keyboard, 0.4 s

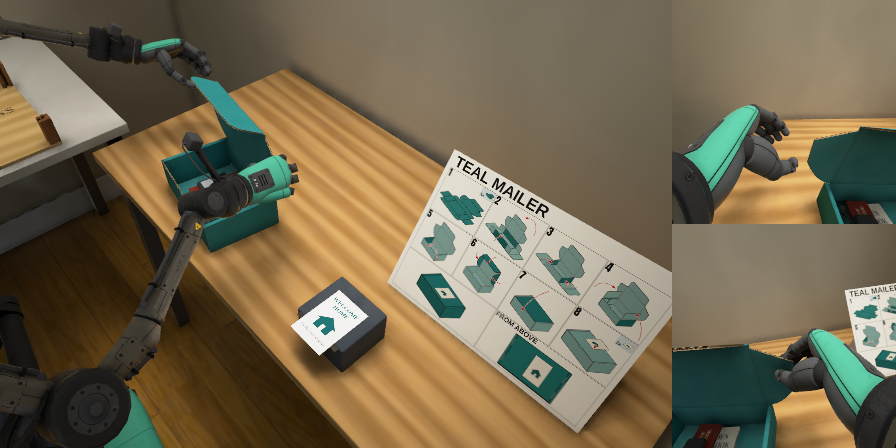R -117 657 766, 1 64 77, 93 -29 23, 0, tips 15 40 125, 21 54 126, 4 53 125, -13 53 121, -28 50 109. L -326 653 1099, 70 64 -33, -61 29 -74, 37, tips 15 -21 124, 21 -72 126, 4 -72 125, -12 -73 121, -27 -75 109. Base. Camera 848, 0 73 69, 100 0 0

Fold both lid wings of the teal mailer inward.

L> d9 f2 s11 i1 e1 l1
